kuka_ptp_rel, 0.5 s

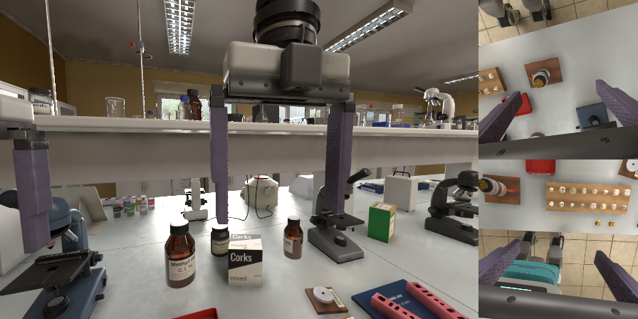R joints 161 15 -122 72 -26 109 -133, 356 -110 438, 0 0 -100, 0 -100 0, 128. L joints -30 146 62 74 134 -112 37, 418 245 396, 0 0 -100, 0 100 0, 128. Torso joints 377. Base. Head -12 5. Camera 160 -19 511, 97 -20 -9, -21 -98 0

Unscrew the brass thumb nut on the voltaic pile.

R: PTP_REL {A1 -0.04, A2 0.04, A3 -0.02, A4 -0.01, A5 -0.03, A6 0.00, A7 -0.05}
L: PTP_REL {A1 -0.11, A2 0.19, A3 0.01, A4 -0.10, A5 0.03, A6 0.08, A7 0.04}
SET_base({forward 9.6, left 1.6, turn_left 12.57})
